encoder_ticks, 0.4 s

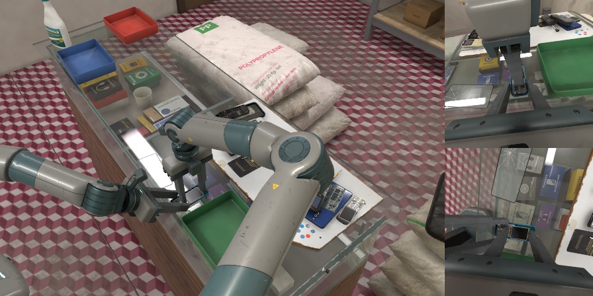R joints 110 27 -115 98 -74 73 18, 617 -127 20, 0 0 -100, 73 -69 0, 56. L joints 90 22 -99 124 -142 61 74, 585 -94 17, 54 -52 -66, -69 -72 0, 46. Torso joints 681. Camera -62 -363 934, 68 14 -72, 17 -99 -4
3303,2353,740,3162,1209,2876,2252,56,3067,2301,918,3456,430,2747,2886,46,681

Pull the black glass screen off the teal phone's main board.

3299,2353,739,3161,1207,2874,2252,52,3065,2297,914,3449,431,2747,2885,36,681
